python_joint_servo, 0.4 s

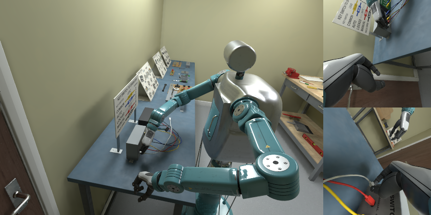R joints 61 0 -77 69 51 -44 -23, 499 142 58, 33 3 -94, 11 99 7, 0, tips 16 36 123, 17 56 125, 7 45 63. L joints 32 92 -52 106 98 -19 -51, 449 464 133, 37 24 -90, -66 75 -7, 9, tips 15 -29 124, 16 -65 125, 6 -43 74. Torso joints 383. Base. Camera 356 895 770, 7 -88 -48, -99 -12 8
right.servo_j([1.056, 0.000, -1.338, 1.207, 0.885, -0.774, -0.396])
right.gripper.move(0.000)
right.move_thumb(0.016, 0.036, 0.123)
right.move_index(0.017, 0.056, 0.125)
right.move_middle(0.007, 0.045, 0.063)
left.servo_j([0.559, 1.611, -0.908, 1.842, 1.709, -0.336, -0.899])
left.gripper.move(0.009)
left.move_thumb(0.015, -0.029, 0.124)
left.move_index(0.016, -0.065, 0.125)
left.move_middle(0.006, -0.043, 0.074)
torso.move(0.383)
base.move(0.000, 0.000, 0.000)

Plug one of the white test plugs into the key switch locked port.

right.servo_j([1.064, -0.008, -1.338, 1.171, 0.898, -0.760, -0.428])
right.move_thumb(0.020, 0.071, 0.104)
right.move_index(0.024, 0.021, 0.103)
left.servo_j([0.561, 1.605, -0.905, 1.837, 1.704, -0.342, -0.897])
left.gripper.move(0.010)
left.move_thumb(0.016, -0.029, 0.124)
left.move_index(0.016, -0.064, 0.125)
